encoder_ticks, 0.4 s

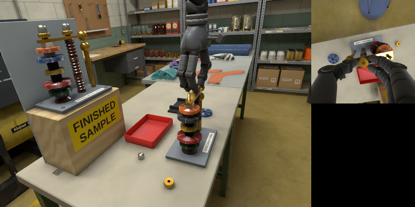R joints -1 121 -3 128 -67 22 79, 492 -563 1101, 0 0 -100, 61 79 0, 30, tips 0 -27 177, 15 26 178, -15 25 178. Torso joints 703. Base. Camera 560 31 1306, 11 -91 -41, -99 -8 -8
2040,3426,2013,3502,1281,2294,2949,30,0,-27,177,15,26,178,-15,25,178,703,0,0,2048

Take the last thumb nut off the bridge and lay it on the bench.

2043,3405,2031,3504,1252,2287,3445,30,0,-27,177,15,25,178,-15,25,178,703,0,0,2048
